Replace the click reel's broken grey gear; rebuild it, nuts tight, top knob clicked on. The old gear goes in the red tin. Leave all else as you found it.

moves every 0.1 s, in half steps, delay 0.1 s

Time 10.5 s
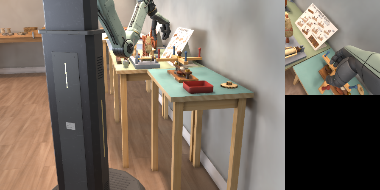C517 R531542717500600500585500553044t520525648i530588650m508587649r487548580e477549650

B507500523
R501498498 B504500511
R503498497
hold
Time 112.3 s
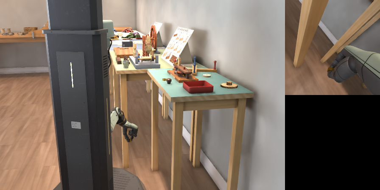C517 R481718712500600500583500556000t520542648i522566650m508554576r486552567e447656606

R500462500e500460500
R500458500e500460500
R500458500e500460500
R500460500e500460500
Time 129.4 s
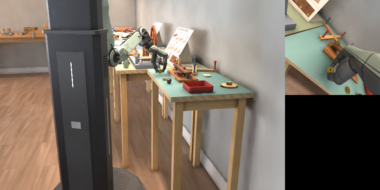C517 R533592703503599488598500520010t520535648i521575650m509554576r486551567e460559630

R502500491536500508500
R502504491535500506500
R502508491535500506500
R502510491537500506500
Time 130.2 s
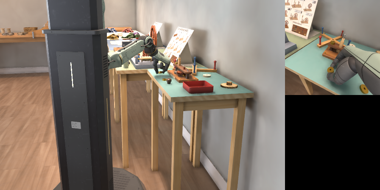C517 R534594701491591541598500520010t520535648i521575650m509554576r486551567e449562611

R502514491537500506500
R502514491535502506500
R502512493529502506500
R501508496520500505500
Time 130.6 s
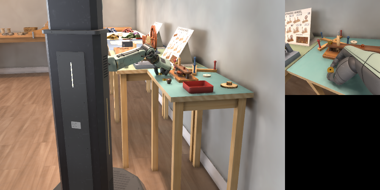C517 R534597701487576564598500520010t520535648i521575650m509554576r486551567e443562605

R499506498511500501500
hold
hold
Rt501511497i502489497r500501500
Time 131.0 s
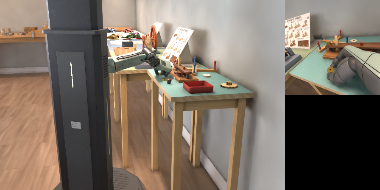C517 R534597700486571570598500520010t520535648i521575650m509554576r486551567e441562604

Rt500504499i500496499
Rt500499500i500501500r500499500
Rr500499500
Rt499499500
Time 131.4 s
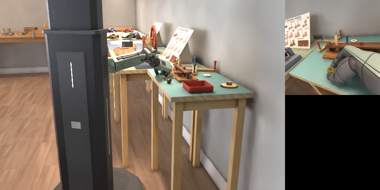C517 R534597700486571569598500520012t521535648i521577650m509554576r486551567e441562604

Rt499498500i500501500
Rt499496500i499502500
Rt499491500i499507500m500499503r500499503
Rt498489501i498510500m500499504r500499506
Rt498490501i499511500m500498509r500499506
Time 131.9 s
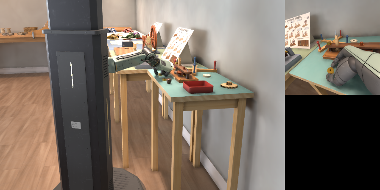C517 R534597701486571569598499520021t521528648i520582650m509553579r486549570e441562604

Rt498492500i499509500m499499509r500499507
Rt497494500i499506500m499500507r500499506
Rt497496500m499501504r500500505
Rt498501500i500498500m500501503r500500503
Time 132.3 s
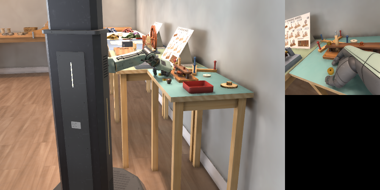C517 R534597701486571569598499520030t520522649i519591650m508552588r487548578e441562604

Rt499506500i501495500m500500501r500500501
R500502500t500513499i502489499m500500497r500500497
R500500500t500517497i502485498
R501490502500500500500t499515497i501487498m500500496r500500496
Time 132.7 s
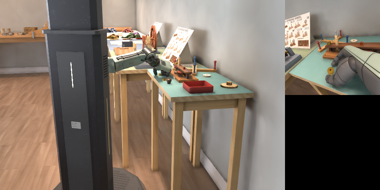C517 R534597700486571569598500520014t521533648i521581649m508552586r487549577e441562604

R501478502498500501500t499492501i499506501m500500503r500500503
R501468502493500498500t499487502i498511502m500500503
R499466502484500496500t499488502i498510502
R500468506476500497500i499503500m500500502
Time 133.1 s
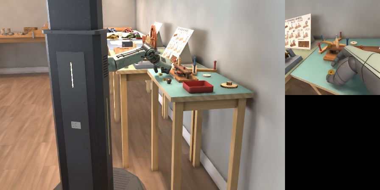C517 R534591701487575565598500520025t519526649i520587650m508552588r487549580e442562605

R501470512469500494500t500499500
R502472514467502493500t500501500
R502476514467502493500t500501500
R502478514465500495500
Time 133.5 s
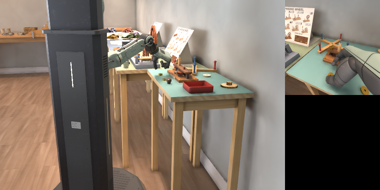C517 R534586702492587548598499518025t519525649i520587650m508552590r486549580e448562609

R500480515465500495500
R500480515465502494500
R500480515465502494500
R502480514467502495500
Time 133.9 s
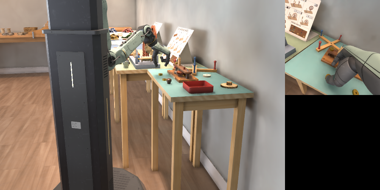C517 R535582704497597524599499517025t519526649i520587650m508552590r486549580e456561618

R502482514468500497500
R501486512474500497500
R500488508480500497500
R499494504
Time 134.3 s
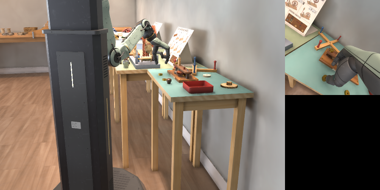C517 R535579706500600503599500516025t519526649i520587650m508552590r486549580e462559630

hold
hold
Rt500499500i500502500
Rt500491502i499511502
Rt500479502i499520502
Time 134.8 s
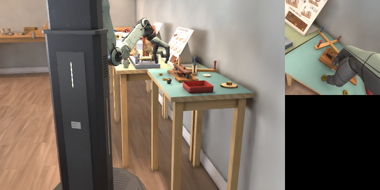C517 R535578706500600500599500516026t519525649i520588650m508552590r486549580e463558632

Rt501469500i500530499
Rt501475498i501523498
Rt500482497i501515498
Ri501507498
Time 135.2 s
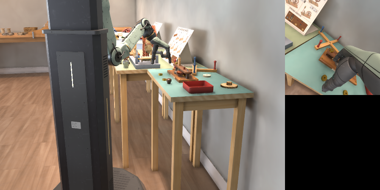C517 R535578706500600500599500516070t520496650i519618650m508552590r486549580e463558632

hold
Ri500503499
R504498501500496500500t500504501i499497500
R512496505500490500500t500507501i499493500
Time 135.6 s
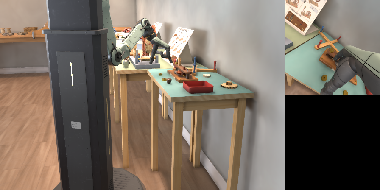C517 R535578706500600500599500517080t519488648i520622649m508552590r486549580e463558632

R517494508500484500500t500510501i500490500
R522494510500480500500t500511500i500492499
R522494510500478500500t500511500i500493500
R524492510500476500500t500511500i500492500
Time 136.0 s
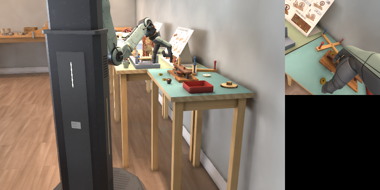C517 R539577708500600500596500529061t520500649i519610650m508552590r486549580e466557633

R521492508500476500500t500509499i500490496
R522494510502478499500t500510493i500490489
R524494510502478499500t501511486i501490485
R524492510500478500500t502510483i503491485
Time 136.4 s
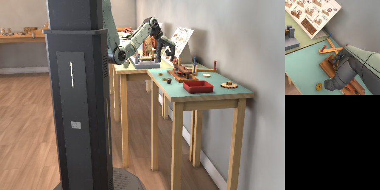C517 R544576710500600500589500546041t520514645i520596642m508552590r486549580e470556634

R521492508500478500500i502491491
R522494510502478499500t501506493i501497496
R524496510502478499500t500505497i500497499
R524496510500478500500i500497500
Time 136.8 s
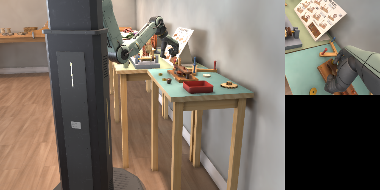C517 R549574712500600500579500561026t522524630i522587631m508552590r486549580e474554636

R523496508500478500500t500501499
R522498510502478499500t500501500
R524500510502478499500
R524498510500476500500t501504499i501496498m500500498r500500498
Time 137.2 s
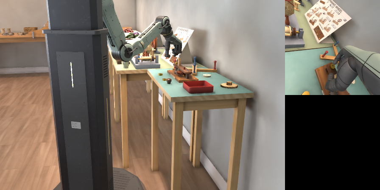C517 R554574715500600500568500574022t522527629i522584631m508552590r486549580e480552637

R523500508500476500500t501500500i500500499m500501500r500499500
R524502510500478500500t501501500i500501500r500500501
R521506508500480500500m500500501r500500501
R519508509502480499500
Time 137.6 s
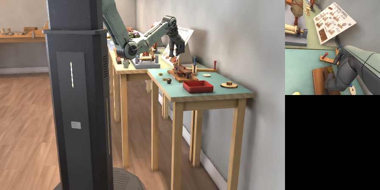C517 R560574717500600499554501584021t523528629i523584630m508553589r487548580e486549639

R514514506502484499500
R512520505500490500500
R505524503500494500500
R502526501
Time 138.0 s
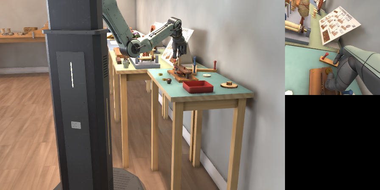C517 R563578718500600499544501590020t523529629i523584630m508552590r486548580e489548640

R500526500
R498524499
R498524501
R500524500
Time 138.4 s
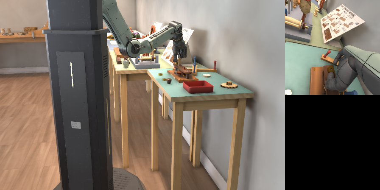C517 R563584718500600500544500590020t523529629i523584630m508552590r486548580e488549639

R500516500
R500506500
hold
hold
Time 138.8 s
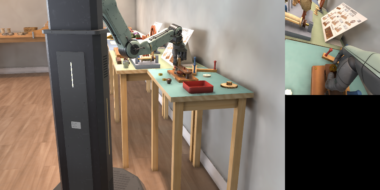C517 R563587718500600500544500590020t523529629i523584630m508552590r486548580e487549638

Rt499503500i500497500
Rt499505500i500495500
hold
Rt500503500i500495500
Ri500495500
